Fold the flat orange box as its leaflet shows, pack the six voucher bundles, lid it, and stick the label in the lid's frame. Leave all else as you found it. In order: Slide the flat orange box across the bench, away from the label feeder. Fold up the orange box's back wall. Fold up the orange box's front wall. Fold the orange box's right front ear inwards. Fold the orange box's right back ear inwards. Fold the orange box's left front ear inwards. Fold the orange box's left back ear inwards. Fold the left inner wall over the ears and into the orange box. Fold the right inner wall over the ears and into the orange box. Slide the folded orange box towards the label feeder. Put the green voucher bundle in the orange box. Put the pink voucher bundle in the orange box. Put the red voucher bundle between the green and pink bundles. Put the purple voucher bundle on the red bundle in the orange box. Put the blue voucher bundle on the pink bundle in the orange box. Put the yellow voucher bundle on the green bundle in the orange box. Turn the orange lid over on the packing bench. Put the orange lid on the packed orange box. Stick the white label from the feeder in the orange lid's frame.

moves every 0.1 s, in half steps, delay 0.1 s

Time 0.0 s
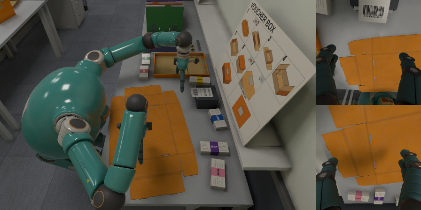C545 R480683375501600500499500600126t500425646i512574647m488574647e461659311 L527676471501600500501500400126t500575645i512426647m488426647e487650526

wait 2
R502500503502502499500
R506502506503504498500
R511504510508504497500
R514506515510506496500
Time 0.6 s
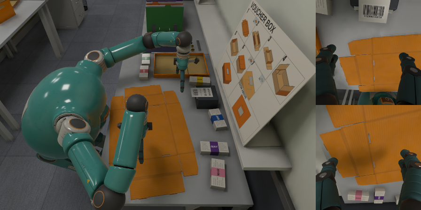C545 R481683376502600502501498600126t500425646i512574647m488574647e461659311 L527676471501600500501500400126t500575645i512426647m488426647e487650526

R519508519513510494500e493500497
R524508523515512493500e492500495
R530508526518512491500e493504497
R537508529520514490500e494510494
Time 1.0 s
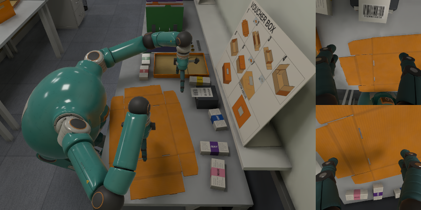C545 R486685381507599512507488599126t500425646i512574647m488574647e460660311 L527676471501600500501500400126t500575645i512426647m488426647e487650526

R540508529523516488500e489506493
R545506531525518487500e486508490
R550504530526518486500e489508493
R557500530528518485500e487508491
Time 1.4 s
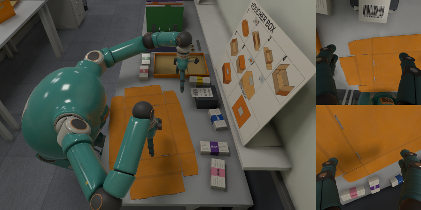C545 R496686388517595527518470594126t500425646i512574647m488574647e458662310 L527676471501600500501500400126t500575645i512426647m488426647e487651526

R563498529529520482500e487508491
R568494526532520480500e484512489
R569490523533520477500e481508488
R571486519533520474500e482510490
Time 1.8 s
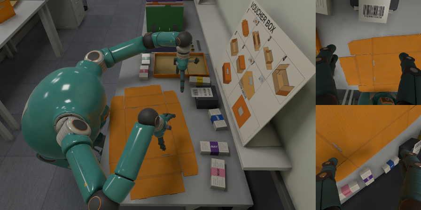C545 R510685394534583543524448582126t500425646i512574647m488574647e456664308 L527676471501600500501500400126t500575645i512426647m488426647e487651526

R571482515533518474500e482508490
R572478509534516472500e478508488
R569472504533514470500e478506488
R564468500532512468500e478504488
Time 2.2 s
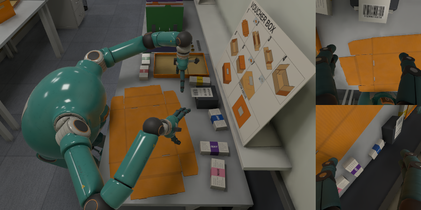C545 R525680397555562556521425563126t500425646i512574647m488574647e453666306 L527676471501600500501500400126t500575645i512426647m488426647e487650526

R557466497532510468500e478506488
R548464494531506466500e480506491
R540462492530502465500e479510489
R530460491528498461500e480508491
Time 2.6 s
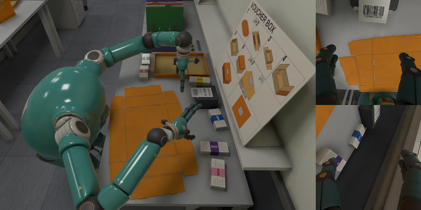C545 R536673397568538563507411545126t500425646i512574647m488574647e449667304 L527676471501600500501500400126t500575645i512426647m488426647e487650526

R516448495522492456500e484504493
R500436500514486447500e488504496
R483420511505480436500e491502496
R462404522494474419500e497498499 Le499496503
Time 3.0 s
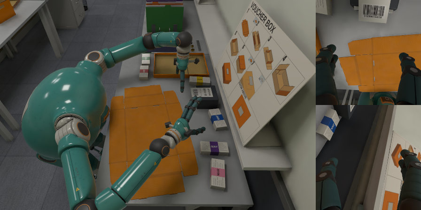C545 R539659396569500572469410530126t500425646i512574647m488574647e445668302 L527676471501600500501500400126t500575645i512426647m488426647e488651526

R439396534484472404500e503498501
R410404545477468392500e510498505
R394422545472466388500e513500506
R382452541469464390500
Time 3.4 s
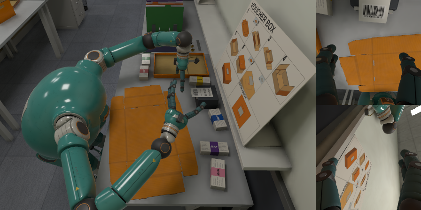C545 R523638404539470587413458525126t500425646i512574647m488574647e445667303 L527676471501600500501500400126t500575645i512426647m488426647e487650526

R380484535466464394500
R385512527467464398500
R397538517464464405500
R413558508459466408500
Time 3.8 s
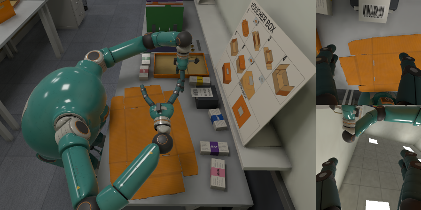C545 R497637411493481598407536500126t500425646i512574647m488574647e448665304 L527676471501600500501500400126t500575645i512426647m488426647e487650526

R435568498457470413500
R456572490455474417500
R477570482455478424500
R494566475455482429500e499470503
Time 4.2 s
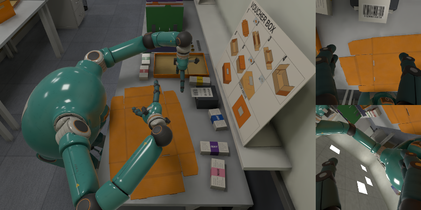C545 R484653410473524593448578465126t500425646i512574647m488574647e449661304 L527676471501600500501500400126t500575645i512426647m488426647e487650526

R508558467456486431500e495464503
R518548461457488435500e491468501
R526538455458488441500e491470501
R531530452460490447500e492472503
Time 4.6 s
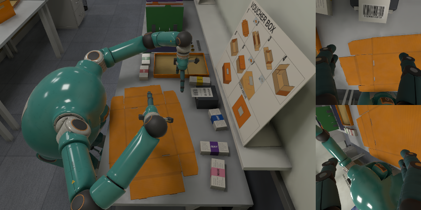C545 R487666402486562577493577436126t500425646i512574647m488574647e448655305 L527676471501600500501500400126t500575645i512426647m488426647e487650526

R535520450460492452500e487474499
R534514448463494457500e488478500
R534508448464494461500e487480499
R531500452466496465500
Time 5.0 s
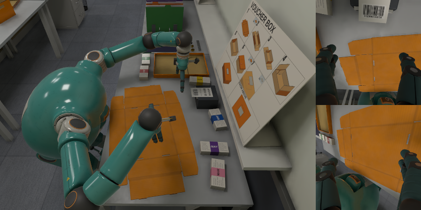C545 R495671390507583556521554418126t500425646i512574647m488574647e445650305 L527676471501600500501500400126t500575645i512426647m488426647e487650526

R528496454471496469500
R527494457474498474500
R522492460476500477500
R519490467478500481500
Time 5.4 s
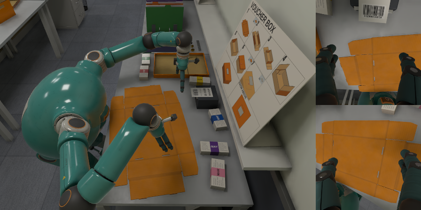C545 R502670380525589538532529410126t500425646i512574647m488574647e443647304 L527676471501600500501500400126t500575645i512426647m488426647e487650526

R516490473483500485500e494488501
R512492478488500489500
R508492483490500492500
R504496491494500494500
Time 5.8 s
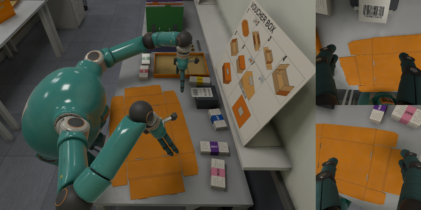C545 R505668374534590528535515407126t500425646i512574647m488574647e441645304 L527676471501600500501500400126t500575645i512426647m488426647e487650526

R502498496
hold
hold
hold
B497498498
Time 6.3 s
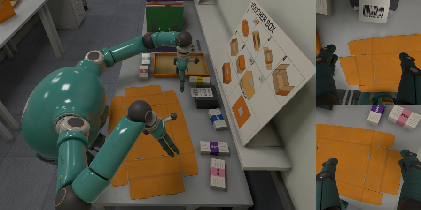C545 R505667373536590526535513407126t500425646i512574647m488574647e441644304 L527676471501600500501500400126t500575645i512426647m488426647e487650526

B491492494
B482485489
B474478484
B467473480
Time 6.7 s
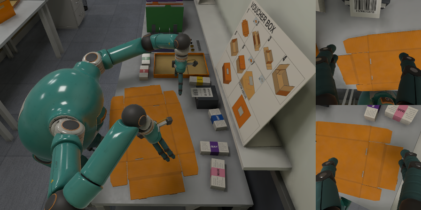C545 R499667366536590525533513406126t500425646i512574647m488574647e435645300 L523677464500600500499500400126t500575645i512426647m488426647e485650521

B463469477
B461467475
B460467475
B461469476
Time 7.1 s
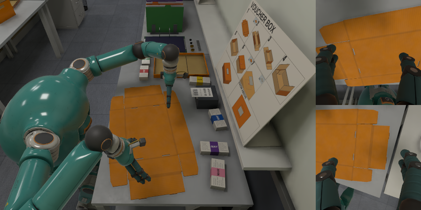C545 R478667345538590523526513404126t500425646i512574647m488574647e411644285 L508676440501600500492500400126t500575645i512426647m488426647e475650502

B465471478
B471476482
B478481486
B485488490
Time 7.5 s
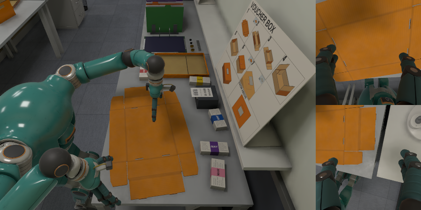C545 R457667328540589520521513403126t500425646i512574647m488574647e385644271 L494676421501600500485500401126t500575645i512426647m488426647e464650483

B493495495
hold
hold
hold
